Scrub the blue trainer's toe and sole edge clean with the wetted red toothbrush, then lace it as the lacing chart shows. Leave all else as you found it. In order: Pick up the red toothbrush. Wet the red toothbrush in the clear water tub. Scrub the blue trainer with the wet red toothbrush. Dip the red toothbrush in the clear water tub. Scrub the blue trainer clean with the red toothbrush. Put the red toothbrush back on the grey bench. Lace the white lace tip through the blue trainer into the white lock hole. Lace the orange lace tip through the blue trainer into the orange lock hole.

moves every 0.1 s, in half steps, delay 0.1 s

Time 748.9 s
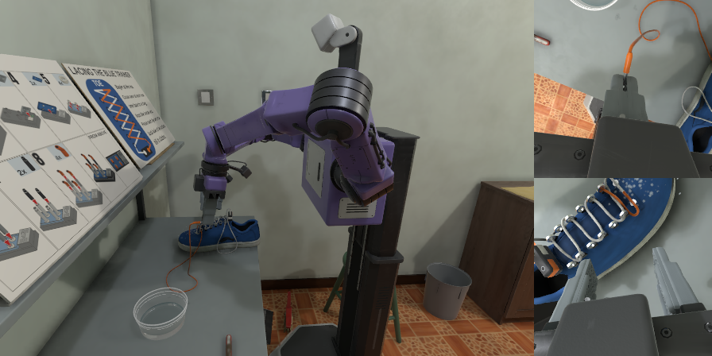C518 R447621498501582443409525534060e501557590 L463594417486599492461502592002e527512365

R491528494490436544500 L544590545516432484500e459502532
R495520496493454532500 L526598557513434488500e441508548
L510604569512436489500e425514564
L491612580510438493500e411524581
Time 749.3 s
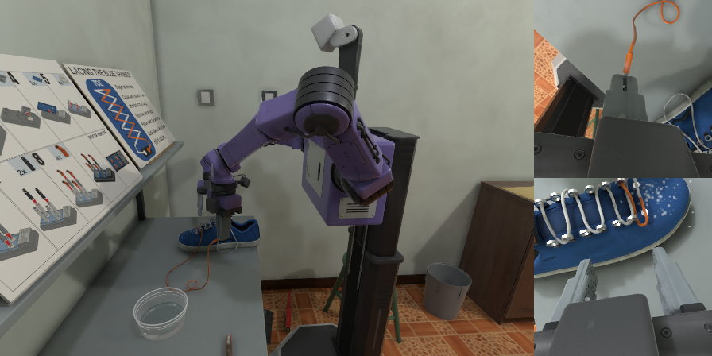C518 R445626497503579439400502497060e500562589 L471609424498600498427500569002e520512371

R500500500 L478616590509442496500e406536595
L470620595509444499500e407550606
L467620598508446501500e416558609
L470604593508450501500
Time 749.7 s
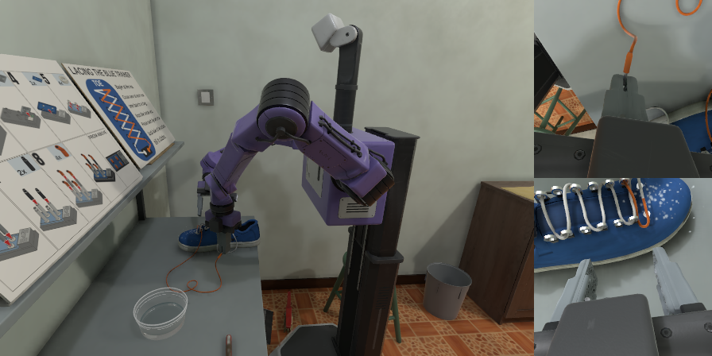C518 R445627497503579439400500494060e500562589 L468629438502600503408501539002e504518387

L476584586506456501500
L486556577504464502500
L492534565501472502500e485514582
L497516544e496500557
